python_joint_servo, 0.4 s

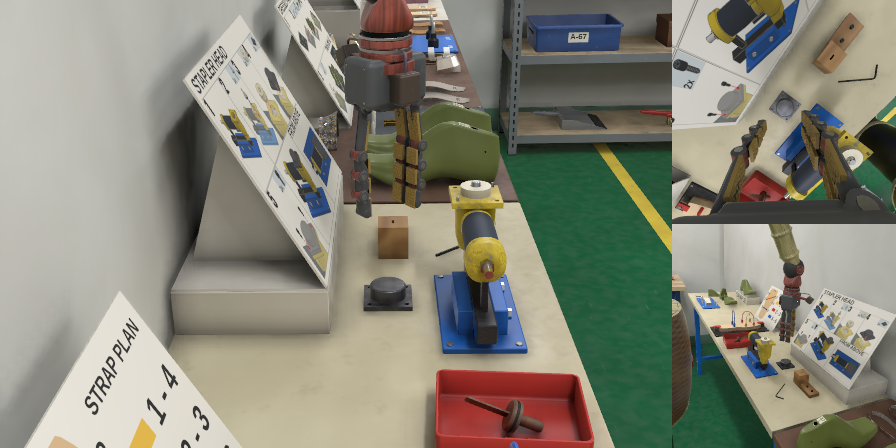R joints -11 34 30 87 0 28 -119, 610 114 950, 1 0 -100, -76 -65 -1, 57. Torso joints 395. Base. Camera 583 1171 1355, 8 -92 -39, -100 -7 -3
arm.servo_j([-0.193, 0.595, 0.519, 1.521, 0.001, 0.491, -2.084])
arm.gripper.move(0.057)
torso.move(0.395)
base.move(0.000, 0.000, 0.000)

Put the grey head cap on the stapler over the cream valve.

arm.servo_j([-0.193, 0.720, 0.555, 1.448, 0.006, 0.400, -2.202])
arm.gripper.move(0.071)
